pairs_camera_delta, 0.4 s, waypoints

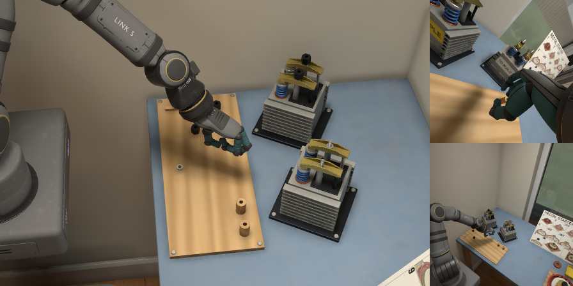R 21 15 1272, 0 64 77, 92 30 -25, 12, tips 14 22 90, 15 57 91, 5 37 62. Base. Camera 1071, 0 -64 -77

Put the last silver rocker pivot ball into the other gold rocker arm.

position x=-91 y=+22 z=+56 rotation rx=-0.1 ry=-0.2 rz=+0.2 grip=-1 thumb thumb_x=+0 thumb_y=+0 thumb_z=+0 index index_x=+0 index_y=+0 index_z=+0 middle middle_x=+0 middle_y=+0 middle_z=+0
